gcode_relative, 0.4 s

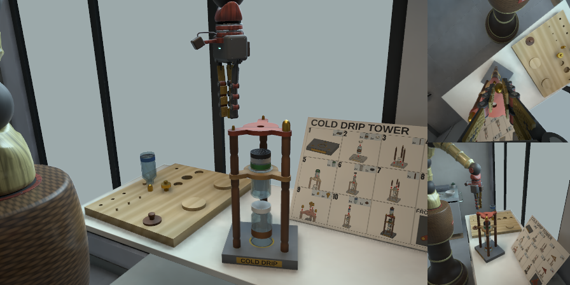R 515 -286 1214, 1 1 -100, 34 94 1, 17. Base. Camera -122 -916 1403, 64 71 -29, 73 -68 -4

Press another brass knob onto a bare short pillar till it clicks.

G91 G1 X-4.7 Y-11.1 Z-2.9 A0.0 B0.0 C0.0 S8.0
